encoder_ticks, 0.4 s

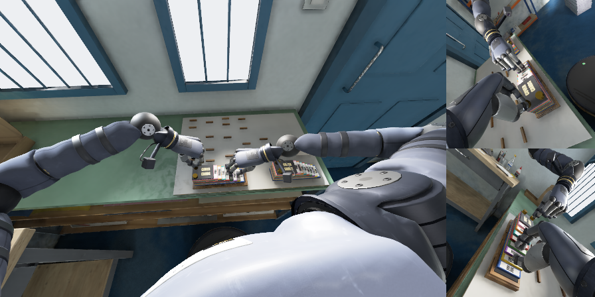R joints 27 80 -65 129 109 -19 -60, 336 -172 63, 12 32 -94, 31 89 34, 15, tips 15 32 124, 24 62 125, 6 62 125, -10 40 66, -21 39 59. L joints 76 26 -89 103 99 -57 -40, 406 -40 110, 1 0 -100, 34 94 0, 0, tips 19 -39 123, 17 -53 124, 6 -45 63, -11 -42 56, -22 -42 51. Torso joints 697. Base. Head -23 55. Camera 116 -29 598, 53 -22 -82, -39 -92 0
2353,2963,1311,3516,3286,1831,1367,15,15,32,124,24,62,125,6,62,125,-10,40,66,-21,39,59,2911,2344,1032,3217,3174,1398,1590,0,19,-39,123,17,-53,124,6,-45,63,-11,-42,56,-22,-42,51,697,0,0,2048,1788,2672

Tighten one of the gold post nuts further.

2356,2957,1307,3511,3272,1826,1380,17,15,31,125,24,62,125,7,65,127,-10,40,66,-21,39,59,2905,2334,1042,3194,3204,1369,1526,0,20,-71,104,23,-23,104,6,-45,63,-11,-43,56,-22,-42,50,697,0,0,2048,1788,2672
